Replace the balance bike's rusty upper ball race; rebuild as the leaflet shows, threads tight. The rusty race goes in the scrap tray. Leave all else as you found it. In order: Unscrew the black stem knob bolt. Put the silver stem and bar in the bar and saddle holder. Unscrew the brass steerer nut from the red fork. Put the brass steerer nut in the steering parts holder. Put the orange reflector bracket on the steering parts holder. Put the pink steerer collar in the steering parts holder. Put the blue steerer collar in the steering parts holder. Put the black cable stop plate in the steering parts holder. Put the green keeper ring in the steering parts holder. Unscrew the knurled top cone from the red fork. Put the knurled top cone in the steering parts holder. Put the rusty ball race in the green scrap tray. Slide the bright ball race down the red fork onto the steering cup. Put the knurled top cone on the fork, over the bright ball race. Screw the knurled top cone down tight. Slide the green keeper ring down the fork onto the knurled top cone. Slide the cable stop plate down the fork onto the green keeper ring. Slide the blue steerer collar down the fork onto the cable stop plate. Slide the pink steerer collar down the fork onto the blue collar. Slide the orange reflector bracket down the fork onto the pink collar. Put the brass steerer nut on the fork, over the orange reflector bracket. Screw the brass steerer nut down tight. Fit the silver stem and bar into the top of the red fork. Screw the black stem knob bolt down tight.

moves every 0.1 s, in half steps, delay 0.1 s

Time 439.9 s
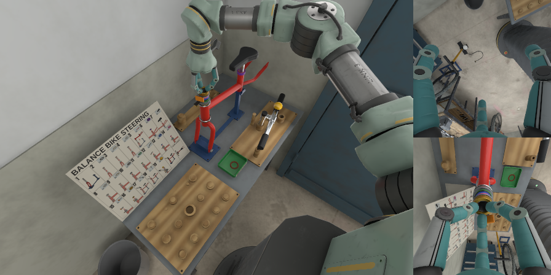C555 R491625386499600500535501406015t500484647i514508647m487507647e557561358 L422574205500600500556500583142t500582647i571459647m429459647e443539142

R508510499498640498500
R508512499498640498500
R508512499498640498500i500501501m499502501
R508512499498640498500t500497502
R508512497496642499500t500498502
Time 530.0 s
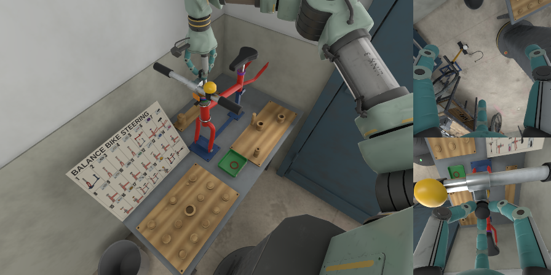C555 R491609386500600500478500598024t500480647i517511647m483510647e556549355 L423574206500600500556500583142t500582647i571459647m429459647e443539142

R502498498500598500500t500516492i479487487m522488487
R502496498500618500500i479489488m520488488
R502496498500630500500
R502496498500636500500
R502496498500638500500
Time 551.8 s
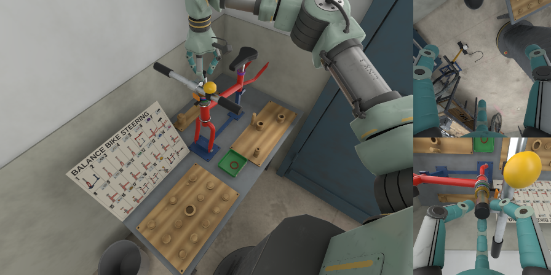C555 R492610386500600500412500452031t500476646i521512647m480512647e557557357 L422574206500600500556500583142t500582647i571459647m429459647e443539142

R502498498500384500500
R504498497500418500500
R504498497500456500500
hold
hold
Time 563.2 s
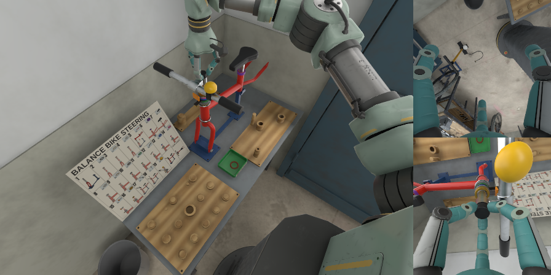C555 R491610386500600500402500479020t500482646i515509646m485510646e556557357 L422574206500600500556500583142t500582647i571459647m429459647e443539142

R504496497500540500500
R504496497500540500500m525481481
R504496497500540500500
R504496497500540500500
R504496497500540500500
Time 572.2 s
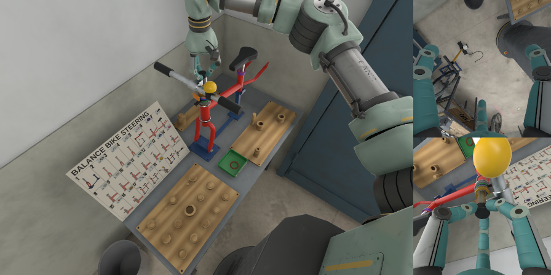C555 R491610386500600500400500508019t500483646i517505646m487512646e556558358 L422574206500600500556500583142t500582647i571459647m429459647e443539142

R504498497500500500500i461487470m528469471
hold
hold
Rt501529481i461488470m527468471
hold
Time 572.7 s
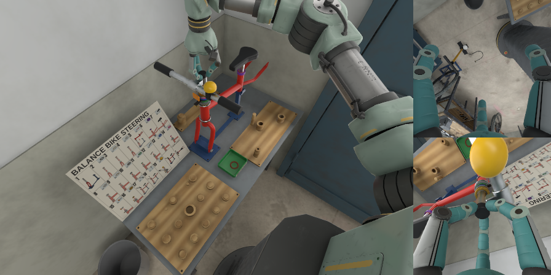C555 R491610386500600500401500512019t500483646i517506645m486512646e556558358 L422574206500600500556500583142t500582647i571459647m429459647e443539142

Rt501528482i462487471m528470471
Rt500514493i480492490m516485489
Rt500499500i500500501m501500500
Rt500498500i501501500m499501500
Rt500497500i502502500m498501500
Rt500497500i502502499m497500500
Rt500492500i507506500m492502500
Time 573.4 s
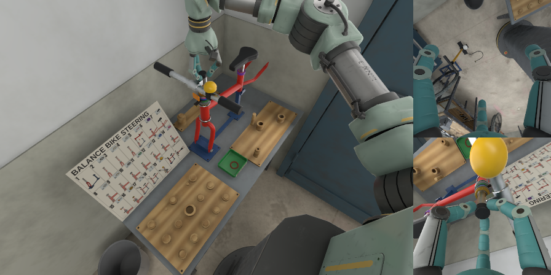C555 R492610386500600500401500513025t500480646i519507646m484514646e556558358 L423574206500600500556500583142t500582647i571459647m429459647e443539142

Ri507507500m490501500
Rt500494500i505506500m492501500
R502496498i502503500m496500500
Rt500498500i501502500m498500500
R502490498t500490500i508505500m492504500
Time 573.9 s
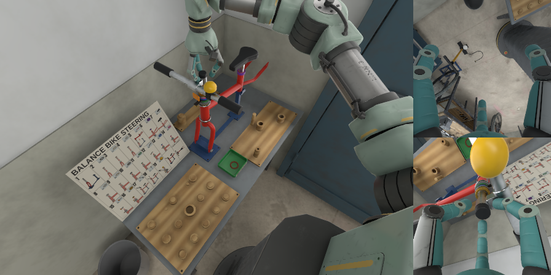C555 R492610386500600500401500513041t500472646i525514646m475515646e556559358 L423574206500600500556500583142t500582647i571459647m429459647e443539142

R502480498
R502462498
R502446498
R505434495
R511430492t500498500i501501500m498501500
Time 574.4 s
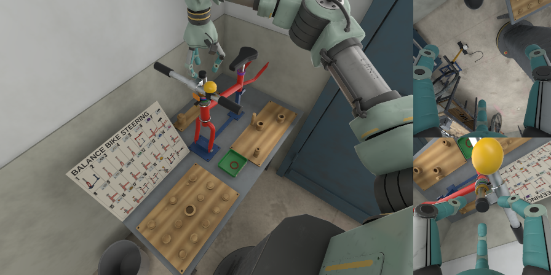C555 R491604386500600500401500513060t500462646i533519646m468519646e556556357 L423574206500600500556500583142t500582647i571459647m429459647e443539142

R520430483t500490500i508505500m491505500
R531434476
R546440464
R557448456
R564456451
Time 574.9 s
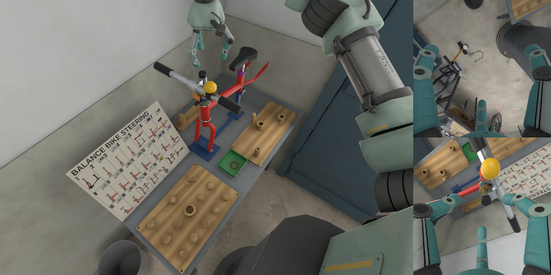C555 R497590382500600500401500513078t500453646i540523646m459524646e560547356 L422574206500600500556500583142t500582647i571459647m429459647e443539142

R564460449500500500500
R555468456
R542476466
R526486480
R513492488
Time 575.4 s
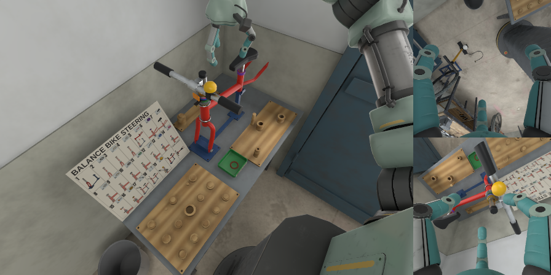C555 R508583373500600500401500513079t500452646i541523646m459524646e574544356 L423574206500600500556500583142t500582647i571459647m429459647e443539142

hold
hold
hold
hold
hold
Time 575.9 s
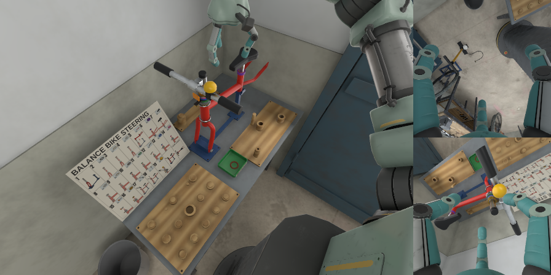C555 R509583372500600500401500513079t500452646i541523646m459524646e575544356 L422574206500600500556500583142t500582647i571459647m429459647e443539143

hold
hold
hold
hold
hold
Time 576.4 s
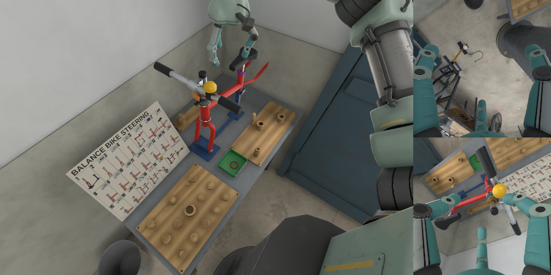C555 R509582372500600500401500513079t500452646i541523646m459524646e575544356 L423574206500600500556500583142t500582647i571459647m429459647e443539142

done
